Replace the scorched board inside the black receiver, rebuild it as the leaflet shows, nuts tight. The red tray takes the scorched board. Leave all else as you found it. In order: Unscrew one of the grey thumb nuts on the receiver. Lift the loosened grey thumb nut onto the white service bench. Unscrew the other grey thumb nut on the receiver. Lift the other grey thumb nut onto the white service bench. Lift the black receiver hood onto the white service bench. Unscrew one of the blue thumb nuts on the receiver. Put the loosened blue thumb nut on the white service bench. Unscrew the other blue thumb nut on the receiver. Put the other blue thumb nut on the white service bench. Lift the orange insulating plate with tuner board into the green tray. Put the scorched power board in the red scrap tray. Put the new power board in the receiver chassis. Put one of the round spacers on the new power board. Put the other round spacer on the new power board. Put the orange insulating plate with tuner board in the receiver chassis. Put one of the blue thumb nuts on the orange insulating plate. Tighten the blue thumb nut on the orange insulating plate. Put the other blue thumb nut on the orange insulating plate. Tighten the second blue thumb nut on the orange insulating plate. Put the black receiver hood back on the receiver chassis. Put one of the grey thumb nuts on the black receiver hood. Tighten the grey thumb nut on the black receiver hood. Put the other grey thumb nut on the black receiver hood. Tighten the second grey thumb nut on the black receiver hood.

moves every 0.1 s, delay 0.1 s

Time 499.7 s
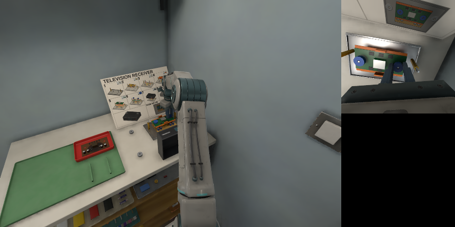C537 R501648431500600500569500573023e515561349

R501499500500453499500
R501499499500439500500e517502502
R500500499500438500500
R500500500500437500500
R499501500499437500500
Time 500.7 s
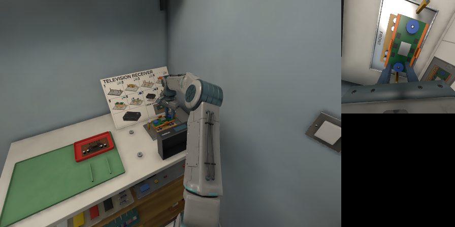C537 R501649431500600500413501550034e527565352

R500500500500437500500
R501500500500438500500
R500500499500438499500e513509504
R499500499500438499500
R500501500499437500500
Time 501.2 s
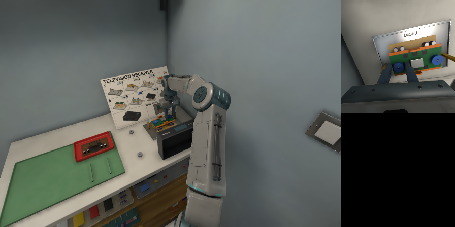C537 R501648431500600500415500448034e534568353

R500500500499437500500
R500500500500438500500e512512504
R500500500500438500500
R500501500500438500500
R500500500500438500500e510511504
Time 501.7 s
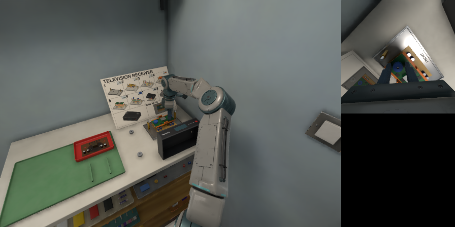C537 R501648431500600500505500400034e540574355

R499500500500438500500
R500500500500438500500
R499500500500437500500e508512504
R500500500500437499500
R501500500500442500500
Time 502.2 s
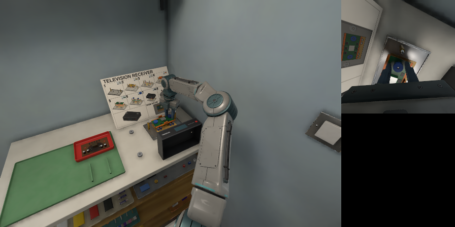C537 R501649431500600500590499457034e544579356

R500500500500462500500
R500500500500488500486
R500500500500521500500e498499500
R499500500500546500500
R500500500500559500500
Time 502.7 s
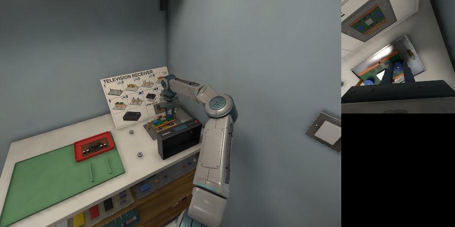C537 R501649431501600500600499508023e545581357

R500500500501562500500e493489498
R500500500501563500496
R500500500500563500500
R500500500500562500500
R500500500500562500500e492490496
